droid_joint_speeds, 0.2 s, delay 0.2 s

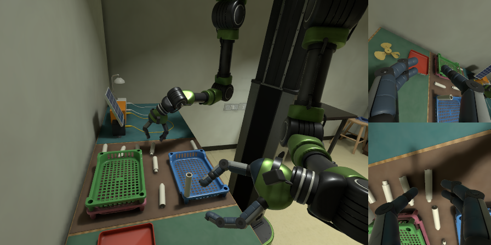R joints -14 -13 112 147 64 39, 450 -208 75, 8 -14 -99, -92 37 -12, 46, tips 0 -32 145, 12 31 147, -12 31 147. L joints 43 10 93 93 -108 56, 559 356 258, 75 -48 -45, -24 -83 50, 46, tips 0 32 145, 12 -31 147, -12 -31 147. Torso joints 704. Base. Camera 752 547 538, -48 -77 -42, -87 50 7

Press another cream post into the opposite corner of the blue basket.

[0.10, 0.04, -0.15, 0.12, -0.05, 0.06, 0.64, 0.000, 0.000, 0.000, 0.000, 0.000, 0.000, 0.000, 0.000, 0.000, 0.00, 0.00, 0.00, 0.00, 0.00, 0.00, 0.64, 0.000, 0.000, 0.000, 0.000, 0.000, 0.000, 0.000, 0.000, 0.000, 0.000, 0.000, 0.000, 0.00]
